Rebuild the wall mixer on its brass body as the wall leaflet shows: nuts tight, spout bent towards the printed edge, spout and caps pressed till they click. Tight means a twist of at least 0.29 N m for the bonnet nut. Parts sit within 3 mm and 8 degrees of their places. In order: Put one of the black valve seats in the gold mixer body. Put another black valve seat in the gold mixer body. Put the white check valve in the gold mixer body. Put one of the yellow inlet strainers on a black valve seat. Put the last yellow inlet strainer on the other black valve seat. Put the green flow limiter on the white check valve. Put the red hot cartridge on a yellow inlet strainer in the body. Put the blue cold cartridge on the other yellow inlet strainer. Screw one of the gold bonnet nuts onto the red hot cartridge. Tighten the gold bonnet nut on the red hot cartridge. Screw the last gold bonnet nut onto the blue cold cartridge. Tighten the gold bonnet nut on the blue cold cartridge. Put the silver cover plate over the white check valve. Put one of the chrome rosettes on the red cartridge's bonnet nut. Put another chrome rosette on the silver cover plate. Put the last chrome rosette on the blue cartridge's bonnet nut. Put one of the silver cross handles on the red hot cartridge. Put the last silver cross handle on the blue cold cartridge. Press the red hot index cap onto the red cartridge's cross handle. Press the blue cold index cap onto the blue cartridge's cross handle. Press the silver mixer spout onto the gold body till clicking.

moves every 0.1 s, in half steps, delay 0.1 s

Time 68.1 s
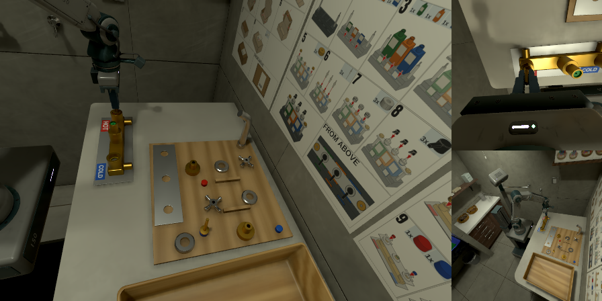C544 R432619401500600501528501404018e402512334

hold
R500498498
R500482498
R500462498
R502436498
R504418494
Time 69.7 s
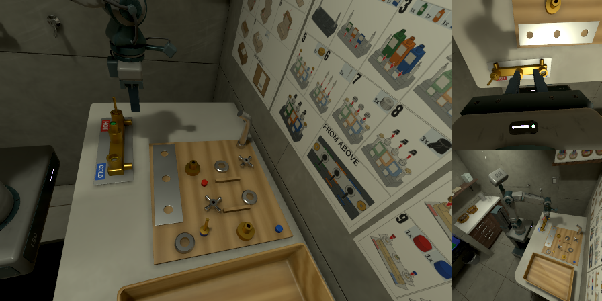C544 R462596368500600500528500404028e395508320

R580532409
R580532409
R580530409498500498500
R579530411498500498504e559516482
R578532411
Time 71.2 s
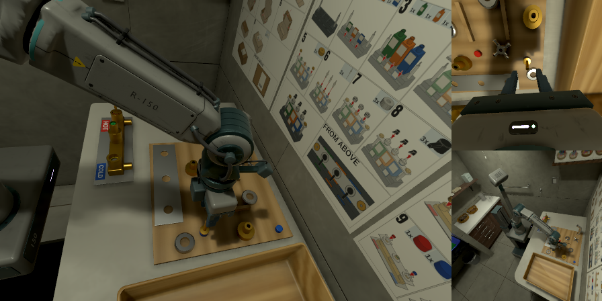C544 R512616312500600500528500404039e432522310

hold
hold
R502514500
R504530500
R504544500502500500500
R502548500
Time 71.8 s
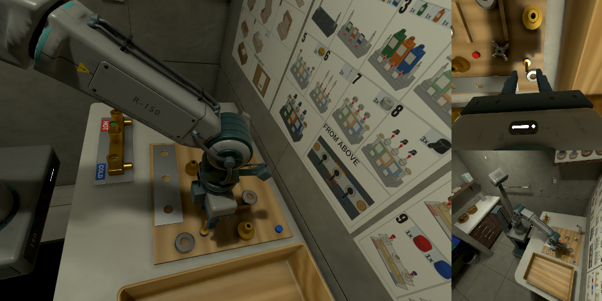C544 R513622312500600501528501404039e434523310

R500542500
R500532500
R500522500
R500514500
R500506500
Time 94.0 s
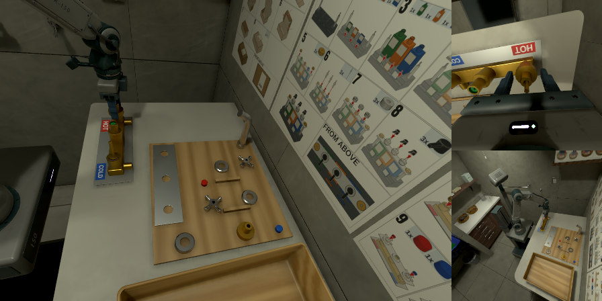C544 R432625401500600501459499591058e400512338

R500500500500416500500
R500500498500448500500
R500502498498466500500e514502493
R500500500498474500500e531504485
R502500500500484500500
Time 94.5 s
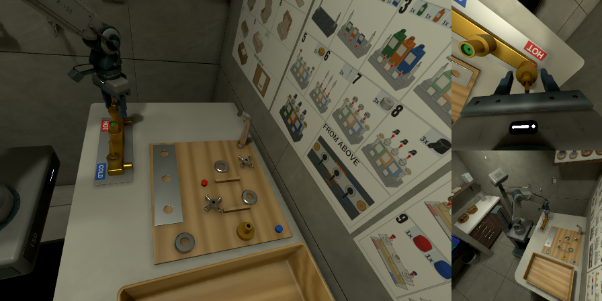C544 R432625401499600500414499551058e404513337

hold
hold
hold
R500500500500502500481
hold
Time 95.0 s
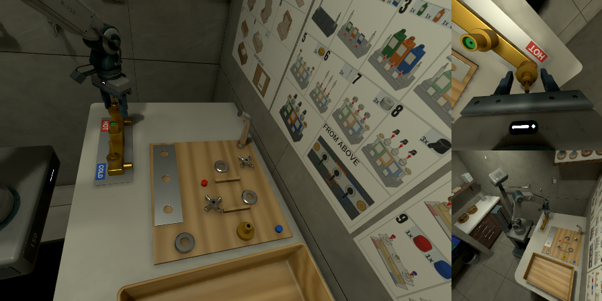C544 R432625401499600500413499549056e405513336

hold
hold
R500500500500506500494
R500502500500526500500
R500504500500552500500
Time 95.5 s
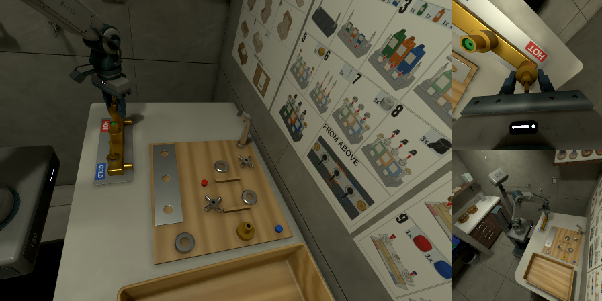C544 R432625401499600500420499559045e405513336

R500504500502584500500
R500504500502608500500
R500504500502618500500
R500504500502620500500
R500504500502620500500
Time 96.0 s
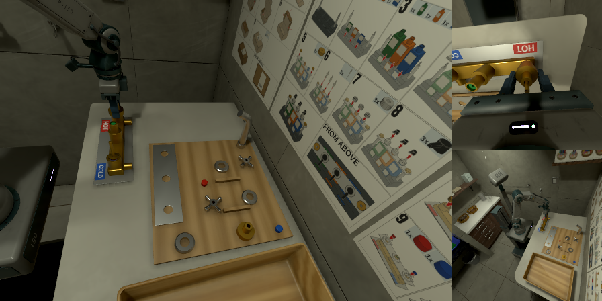C544 R432625401500600500494500600045e402513337

R500504502502620500500
R500502502504620500500
R500502502504622498500
R500502502502622498500
R502502504502620498500
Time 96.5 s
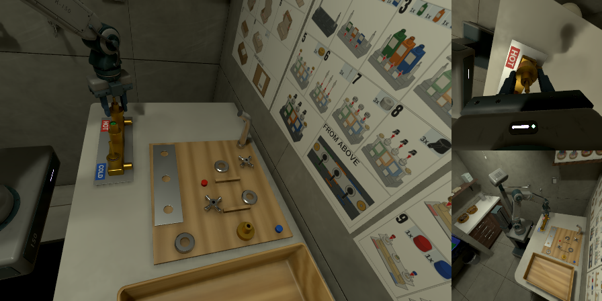C544 R432625400500600499586500552045e399513339

R502502504502620498500
R502502504502620498500
R502502504502620496500
R502502504502620496500
R502502504502620498500
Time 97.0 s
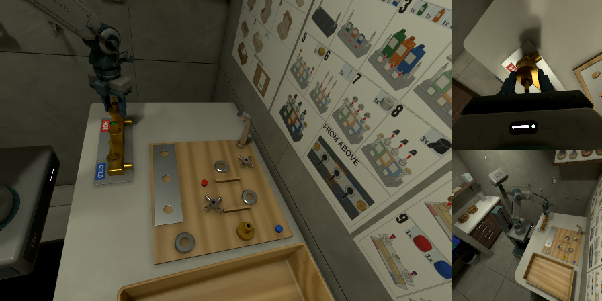C544 R432626400500600499580500440045e397513341

R504502502502620498500
R504502502502622498500e484502511
R504502502500622498500
R504502502500620498500
R502502502502620500500
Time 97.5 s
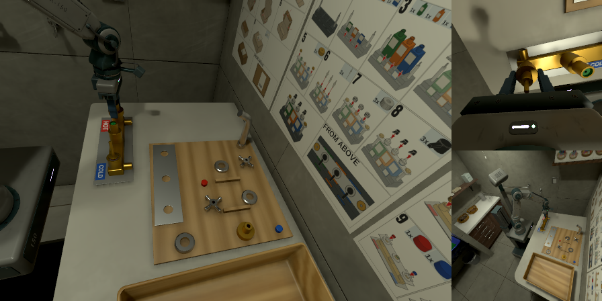C544 R432626401500600499495499400045e394513343

R502502502502620500500
R502502500502620498500
R502502500502620498500
R502502500502620498500
R502502500502620500500
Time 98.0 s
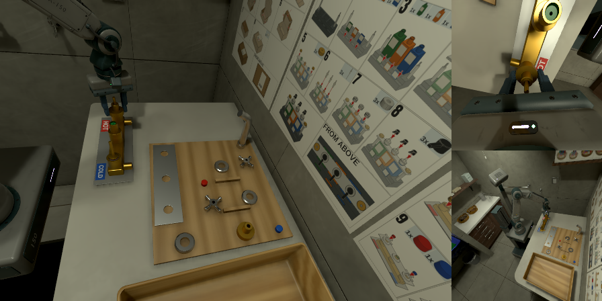C544 R432626401499600499409499458045e391513345

R502502500502620500500
R502502500500620498500
R500502500500612500500e479502513
R500502500500584500500
R500502500500556500500e467506523
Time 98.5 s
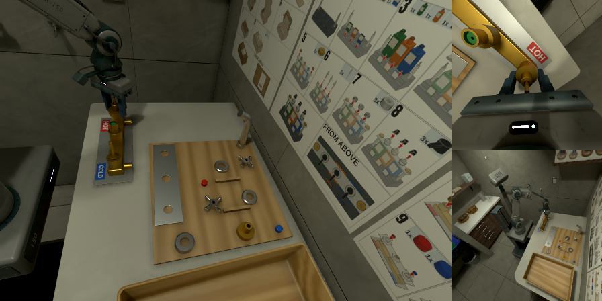C544 R432626401499600501415499553045e387513347

R498502500500538500500e453512532
R498500500500522500500
hold
hold
hold
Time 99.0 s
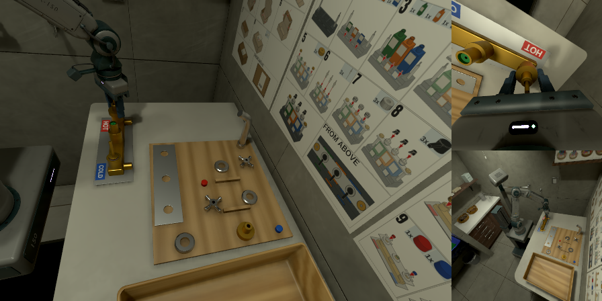C544 R432626401499600501426499568045e381515351

R498500500500498500514
hold
R498496500500494500500e492500504
R500496500500476500500e488502508
R500498500500450500500
R502500500500418500500
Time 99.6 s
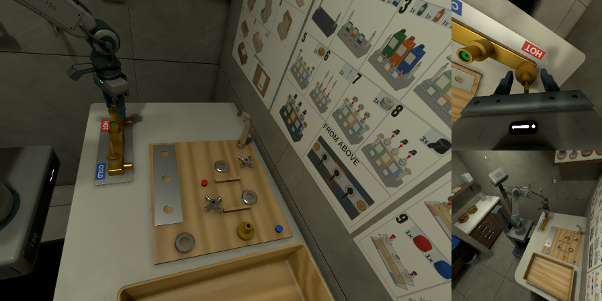C544 R432625401499600500419499558059e380515351

R502500498500396500500
R502500498500384500500
R500500500500382500500
R500500500500380500500
R500500500498380498500
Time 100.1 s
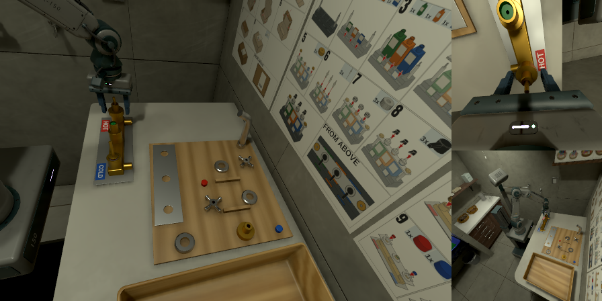C544 R432626401499600500406499465059e386514348

R500500500500382498500
R500498500500382500500
R502500498498382500500
R502500500498380500500
R500500500498380500500
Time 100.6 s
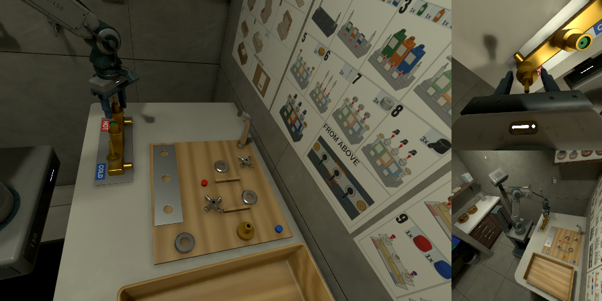C544 R432626401500600499498499400059e390513345

R500500500500382500500
R500500498500382500500
R500500500498380500500
R500500500498380500500
R500500500498382500500
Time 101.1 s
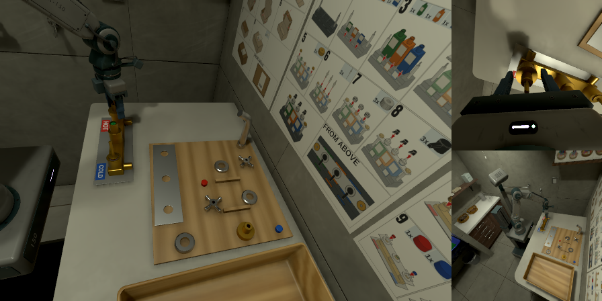C544 R432626401501600499588499452059e393513343

R502500498500382500500e504498494
R500500500500382500500
R500500500498380500500
R500500500498380500500
R500500500500380500500
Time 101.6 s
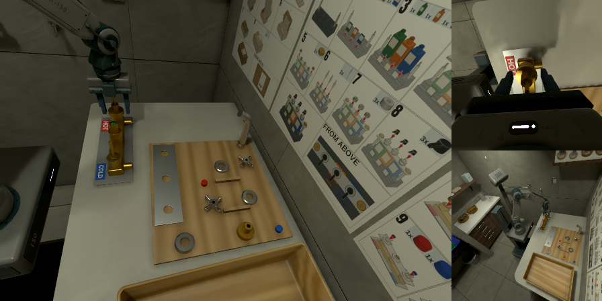C544 R432625401501600500589499545059e396512341

R500500500500382500500
R500500500500382500500
R500500500498380500500
R500500500500380498500
R500500500500382500500
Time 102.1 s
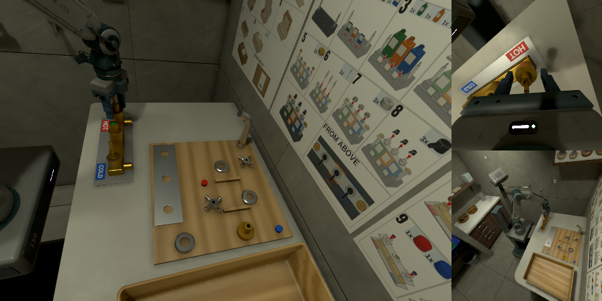C544 R432625401500600501501499600059e399512339

R500500498498382500500
R500500500498386500500
R500500500500416500500e502500498
R500500500500448500500
R500500500500466500500e516502491
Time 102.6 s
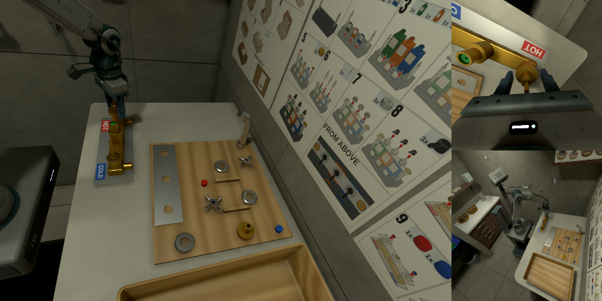C544 R432626401499600501419499559059e401513338

R500500500500474500500e533504481
R502500498500486500500
hold
hold
hold
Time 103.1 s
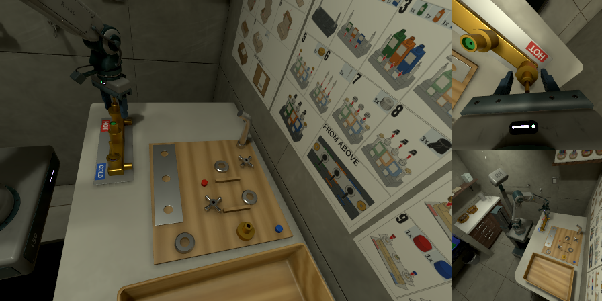C544 R432625401500600500413499549059e405513336

R502500498500500500481
hold
R500500500
hold
R500500500500508500500
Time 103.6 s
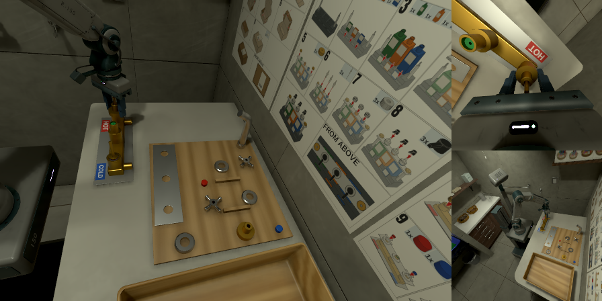C544 R432626401499600500413499549044e405513336

R500502500500528500494
R500504500500556500500
R500504500502588500500
R500504500502610500500
R500504500502618500500
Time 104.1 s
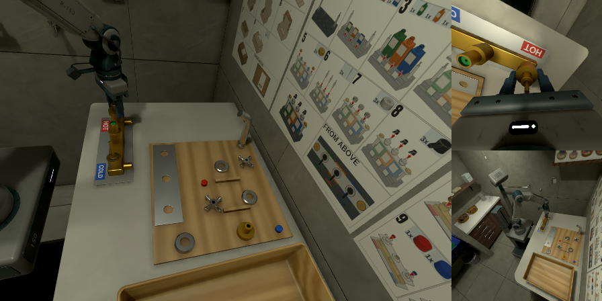C544 R432626401500600501446499584044e403513337

R500504500502620500500
R500504502502620500500
R500504502502620500500
R500504502502620500500
R500502502504620500500
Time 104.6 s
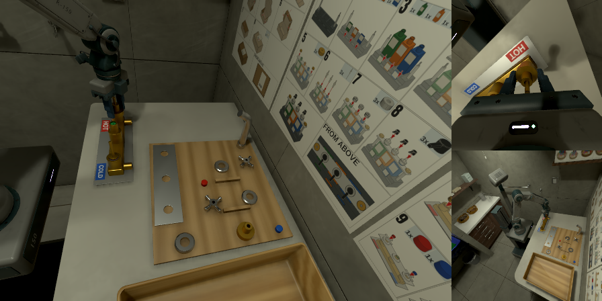C544 R432626401501600500548500588044e400513339

R500502502504622500500
R502502502504622498500
R502502502502620498500
R502502502502620498500
R502502502502620498500
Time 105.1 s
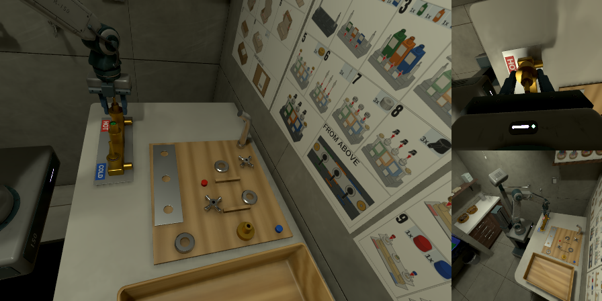C544 R432626400501600499600499498044e398513340

R502502502502620498500
R502502502502620498500
R502502502502620498500e484500511
R502502502502620500500
R502502502502620500500
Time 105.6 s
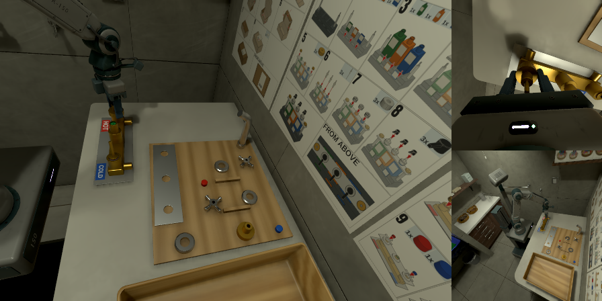C544 R432626401500600499545499411044e395513343

R502502502502620500500
R502502502502620500500
R502502502502622500500
R500502502502620500500
R500502502502620500500
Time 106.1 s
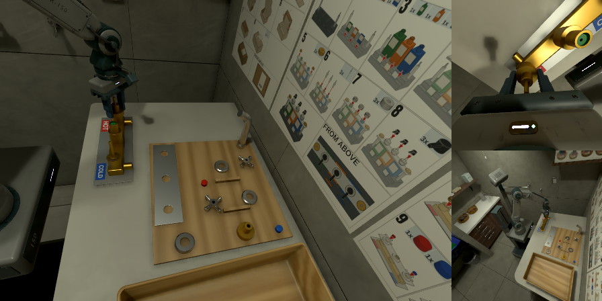C544 R432626401499600499442498419044e392513345

R500502502502620498500
R500502502502620498500
R500502502502620498500
R500502502502620498500e480502509
R500502502502610498500
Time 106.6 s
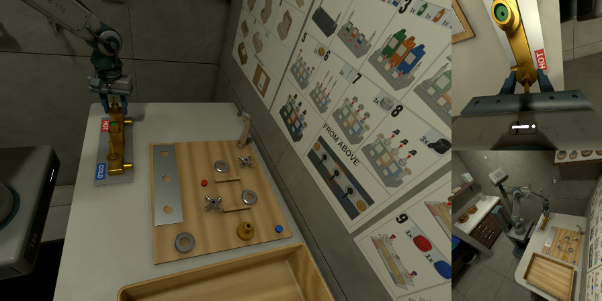C544 R432626401498600500401498514044e389513347

R500502502502580498500
R500502502500554498500e469506521
R500502502500538498500e453510532
R500502502500520498500
hold
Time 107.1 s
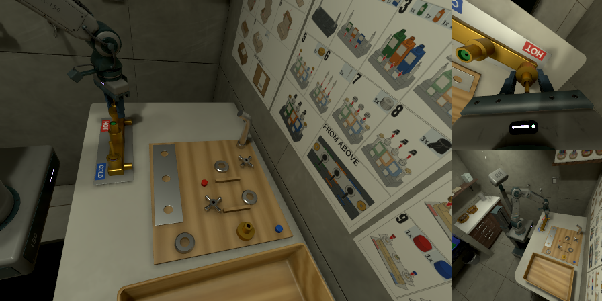C544 R432626401499600500426499567044e382515351

hold
R500498502500500500515
R500496502500496500500e492502502
R500498500500474498500e486502505
R498500500500448498500
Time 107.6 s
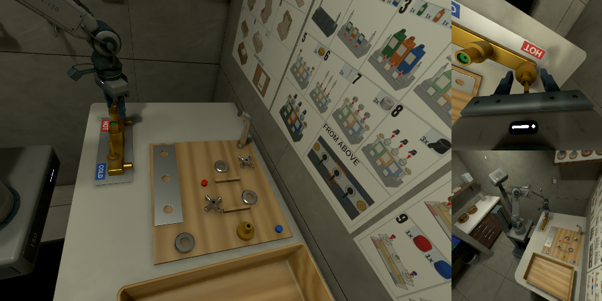C544 R432626401499600501425499566058e380515352

R500500500500418500500
R502500498500394500500
R502500498500384500500
R500500500498382500500
R500498500498382500500
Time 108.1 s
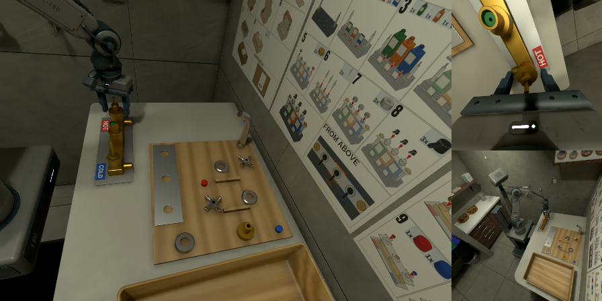C544 R432626401499600500401499486058e385514349

R500500500500380500500
R500500498500380500500
R500500498500382500500
R500500500500382500500
R500500500500380500500
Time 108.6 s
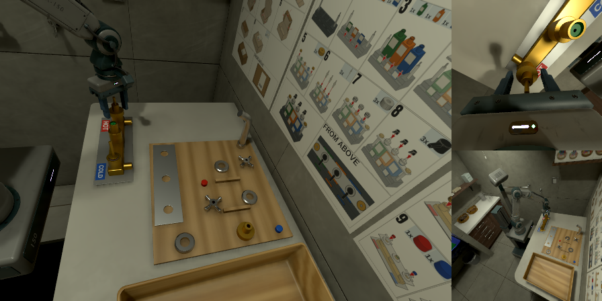C544 R432626401500600499466499406058e390513346

R500500500498380500500
R500500500498382500500
R502500500498382500500
R502500500500382500500
R500498500500380500500
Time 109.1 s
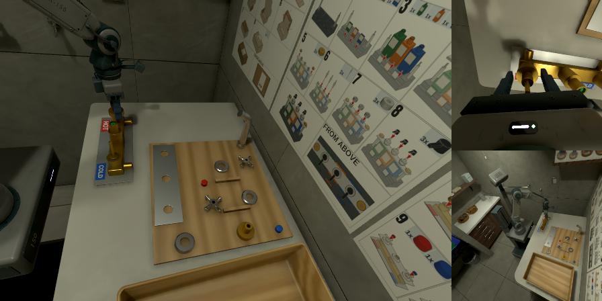C544 R432626401501600499575499434058e393513343

R500500498500380500500e504498494
R500500500498382500500
R500500500498382500500
R500500500500380500500
R500500500500380500500
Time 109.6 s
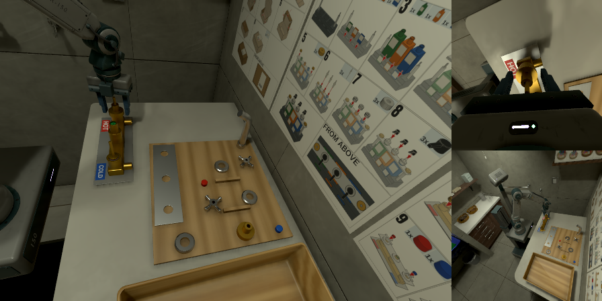C544 R432626401501600500594499535058e395512342

R500500500500382498500
R500500500500382498500
R500500498498380500500
R500500498498380500500
R500500500498382500500
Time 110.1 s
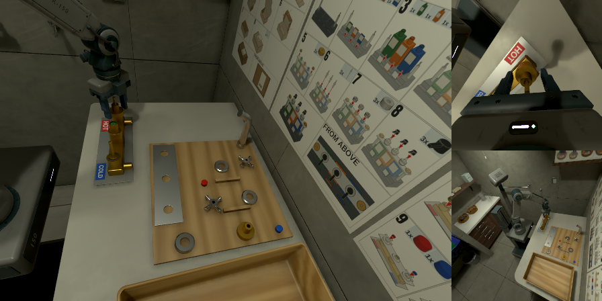C544 R432626401500600501512499599058e399512339

R500500500500382500500
R500500500500380500500
R500500500498386500500e506502498
R500500500498416500500
R500500500500448500500
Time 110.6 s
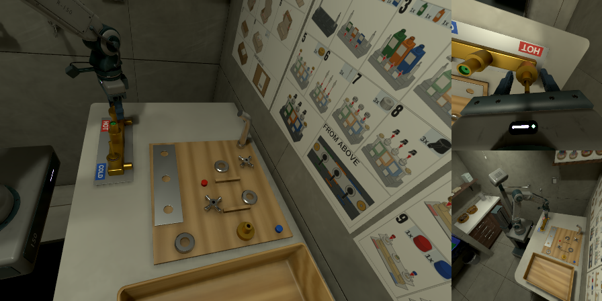C544 R432626401500600500427499569058e401513339

R502500498500466500500e516502491
R500500498500474500500e531504483
R500500500500486500500
hold
hold
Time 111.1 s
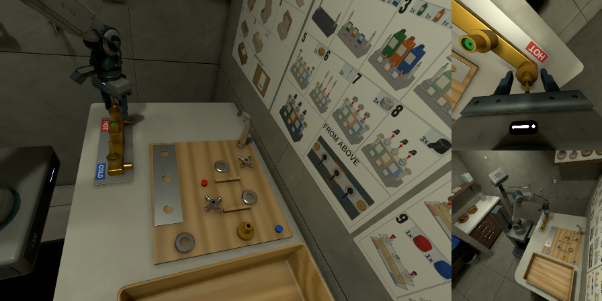C544 R432626401499600501413499549058e405513336

hold
R502500500500500500481
R500500500
hold
hold
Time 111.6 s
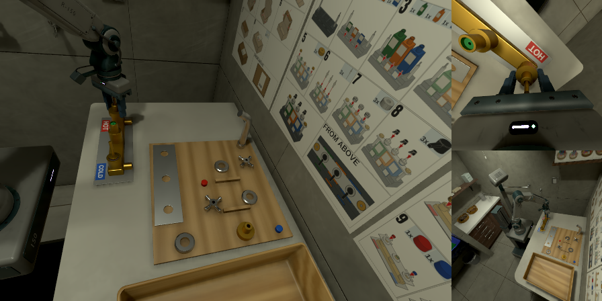C544 R432626401500600500413499549045e405513336

R500502500500508500493
R500504500500528500504
R500504500500556500500
R500504500502588500500
R500504500502612500500
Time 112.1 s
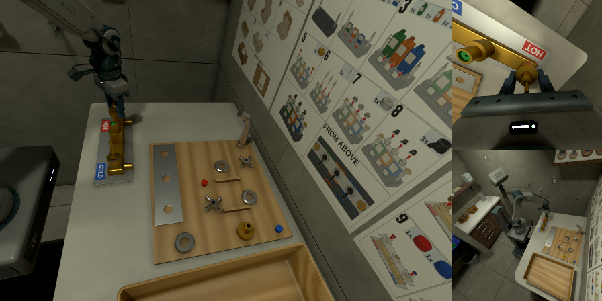C544 R432626401500600500437500578045e404513337

R500504500502620500500
R500504500502622500500
R500504502504622500500
R500504502504622500500
R500504502504622500500
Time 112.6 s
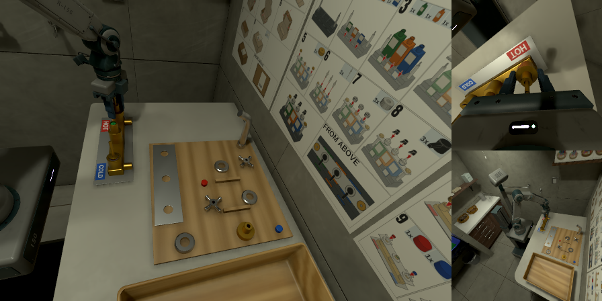C544 R432626401500600500540500592045e401513339

R500504502504622500500
R500504502502622498500
R500504502502622498500
R502504502502622498500
R502504504502622498500
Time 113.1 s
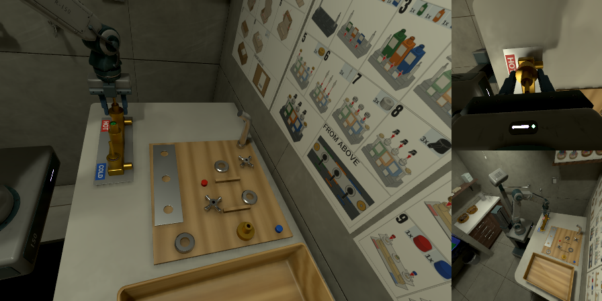C544 R432626400500600499600500496045e398513340

R502504504502622498500
R502504502502622498500
R502504502502622498500e482500511
R502502502502622498500
R502502502502620498500
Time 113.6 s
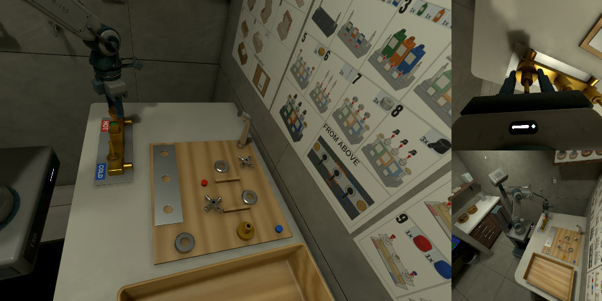C544 R432626401500600499552499414045e395513343

R502502502500622498500
R502502502500622500500
R502502502502622500500
R502502502502622500500
R502502500502622498500
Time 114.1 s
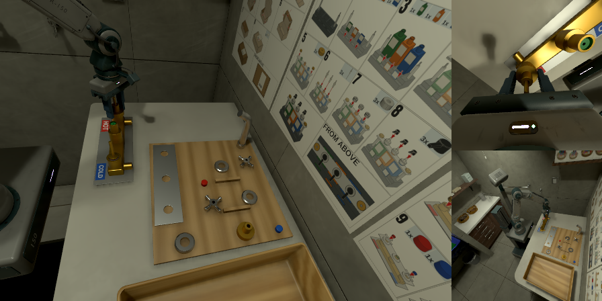C544 R432626401499600499448498415045e392513345

R502502500502622498500
R502502500502622498500
R500502500502622500500
R500502500502614498500e482502511
R500502500500590498500
